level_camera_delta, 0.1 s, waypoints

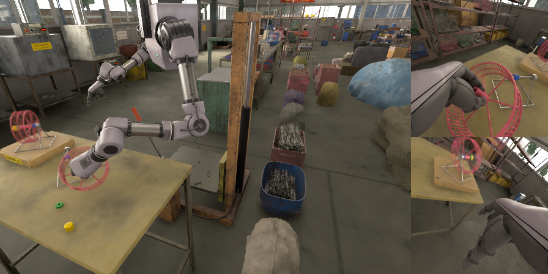R -704 479 1329, 0 100 0, -89 0 -45, 71, tips 15 -12 123, 26 104 124, 5 44 74, -11 40 67, -27 38 60. L -471 506 668, -34 74 58, 78 -12 61, 9, tips 14 -35 124, 22 -59 125, 5 -59 125, -12 -43 56, -28 -40 50. Base. Camera 625, 0 49 87, 100 1 0

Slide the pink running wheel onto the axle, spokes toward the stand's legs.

R500500500500500500501t500500500i500501500m500500500r500500500l500500500 L491498500508500505491t502486495i499507498m500507497r500500500l500500500 B500500500
